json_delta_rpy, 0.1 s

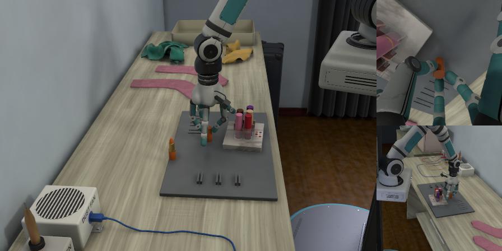R 456 299 841, 0 0 -100, 100 0 0, 21, tips 0 -18 147, 113 -36 129, 11 15 147, -11 15 147, -109 -35 133. Camera 0 1263 1435, 42 -77 -48, -89 -46 -3

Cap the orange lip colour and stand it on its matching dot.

{"arm": {"position": {"x": 0.6, "y": -0.6, "z": -0.7}, "grip": 0.11, "thumb": {"thumb_x": 0.0, "thumb_y": -2.8, "thumb_z": -1.0}, "middle": {"middle_x": 1.3, "middle_y": 1.9, "middle_z": -1.0}, "ring": {"ring_x": -1.3, "ring_y": 2.0, "ring_z": -1.0}}}
